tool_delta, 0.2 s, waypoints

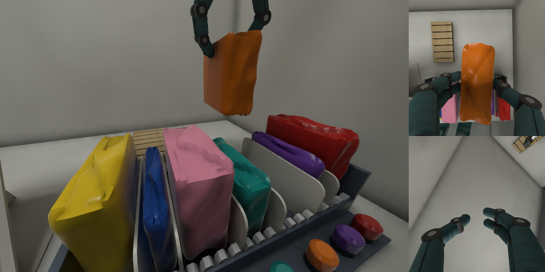R 94 -441 353, -52 50 69, -59 37 -72, 23, tips 0 -21 145, 12 19 146, -12 20 147. L 40 -45 284, -8 97 25, 96 0 28, 49, tips 0 33 145, 12 -33 146, -12 -33 146. Base. Head -5 24. Camera 204, 0 41 91, 100 0 0

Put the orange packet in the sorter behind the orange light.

R500500500500500500501t500500500i500500500m500500500 L446508479502499495485t500476493i500520495m500520495 B500500500
